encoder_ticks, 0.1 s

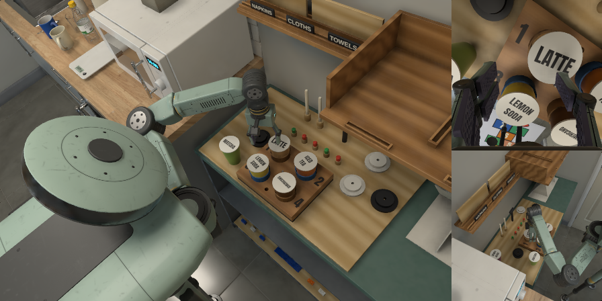R joints -79 103 70 119 68 100 104, 598 110 163, 0 -1 -100, 52 -86 1, 70. Torso joints 601. Base. Camera 153 -484 1128, 27 55 -79, 72 -66 -21
1149,3218,2845,3404,2823,3187,3234,70,601,0,0,2048

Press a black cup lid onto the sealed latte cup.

1127,3240,2892,3323,2845,3169,3325,70,600,0,0,2048
